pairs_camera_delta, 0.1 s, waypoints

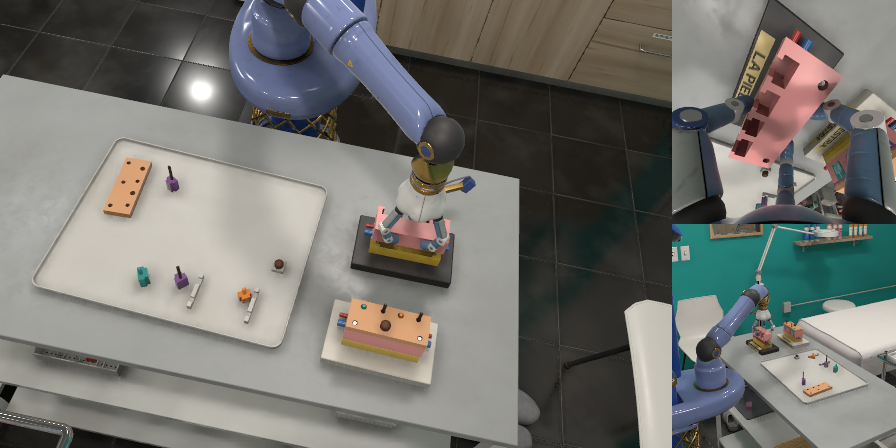R 142 18 1096, -8 58 81, -17 79 -59, 60, tips 0 -45 144, 28 20 140, -28 20 140. Base. Camera 1805, 9 -55 -83

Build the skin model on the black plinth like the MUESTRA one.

position x=-1 y=+2 z=+3 rotation rx=+0.5 ry=-0.2 rz=+0.2 grip=-14 thumb thumb_x=+0 thumb_y=+14 thumb_z=-3 index index_x=-4 index_y=-7 index_z=-2 middle middle_x=+4 middle_y=-7 middle_z=-2 | base forward=+0 left=-1 turn_left=+0.0
